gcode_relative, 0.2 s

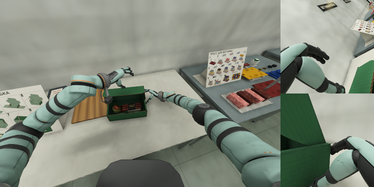R 590 -29 844, -18 79 -58, 79 47 40, 81, tips 13 -8 104, 17 83 106, 3 87 105. L 483 63 1105, 46 -38 -80, -61 52 -59, 64, tips 13 -2 105, 18 -78 106, 3 -78 105. Base. Head 0 43. Camera 121 1 1409, 67 0 -74, 0 -100 0

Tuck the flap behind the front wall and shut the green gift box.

T1 G91 G1 X0.3 Y-0.2 Z-0.5
T2 G91 G1 X2.2 Y-32.5 Z-11.0 A-2.5 B-2.4 C0.8 S64.3
